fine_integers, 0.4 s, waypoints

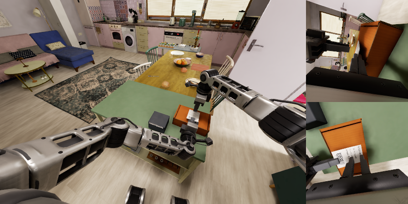R 583 -155 110, 0 0 -100, 96 -27 0, 18. L 510 -136 82, 94 -26 -21, -20 5 -98, 0. Base. Camera 121 16 552, 72 14 -68, 19 -98 0
58270,-15505,11035,-25017,-19001,3,1848,51049,-13621,8212,-12012,15778,-12833,5,0,0,0

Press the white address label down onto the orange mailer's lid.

58242,-15490,8355,-25019,-18997,-2,1848,51072,-13599,8228,-12010,15773,-12830,0,17,-8,-1
